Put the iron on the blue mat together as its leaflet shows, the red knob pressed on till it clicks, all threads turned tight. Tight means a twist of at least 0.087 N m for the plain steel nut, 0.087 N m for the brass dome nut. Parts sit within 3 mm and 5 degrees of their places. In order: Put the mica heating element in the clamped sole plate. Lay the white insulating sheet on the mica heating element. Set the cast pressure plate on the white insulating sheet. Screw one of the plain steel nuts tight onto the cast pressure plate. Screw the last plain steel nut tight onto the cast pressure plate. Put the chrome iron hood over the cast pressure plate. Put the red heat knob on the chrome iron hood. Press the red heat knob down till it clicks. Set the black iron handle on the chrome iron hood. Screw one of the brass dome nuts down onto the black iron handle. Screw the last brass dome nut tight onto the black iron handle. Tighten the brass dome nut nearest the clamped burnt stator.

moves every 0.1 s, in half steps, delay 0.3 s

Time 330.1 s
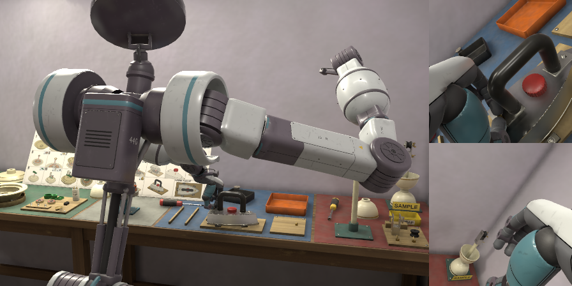C512 R639550660527593526567462564046t522525653i534591655m509591654e610576534 L498656676498600501429499429000t524457633i528432635m509446591e373564677

L499500498498414499500t500503500i499495500e556546502
L502500494500396500500t500502500i499495500m500500501e581558501
L502502494502392501500t500497500i500502500e595562497
L502500494503392503500t500494501
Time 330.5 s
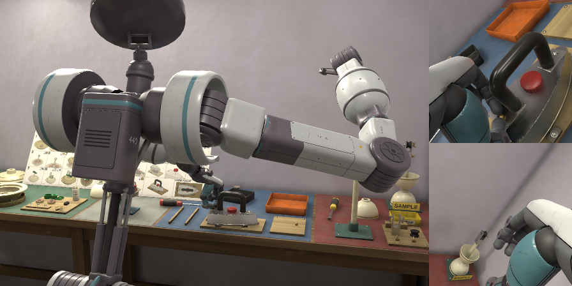C512 R639550660527593526567462564046t522525653i534591655m509591654e610576534 L498656675500600499462499408002t524459633i527428635m509446592e376568677

L500500494503400503500e596564485
L501500496503434505500t501500500i501504500
L502500501501480504500i501504500
L501500504501540502500t501495497i501504498e474472509
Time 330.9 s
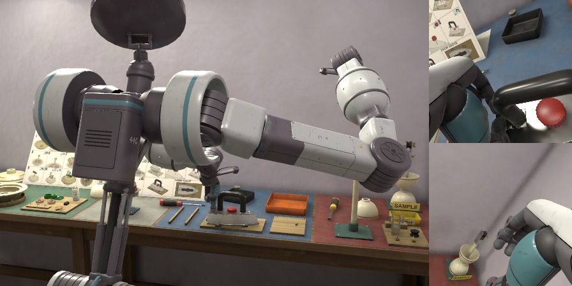C512 R639550660527593526567462564046t522525653i534591655m509591654e610576534 L498656674501600499528499404000t524456634i527430635m509446593e394582674

L499500504500586500500t502482491i502514491m500500497e430442517
L499498504500606500500t504471483i505522483m500501496
L498498506498610499500t506468480i504525480e400436506
L500500508499612498500t506468480i500525481m500500496e404432501
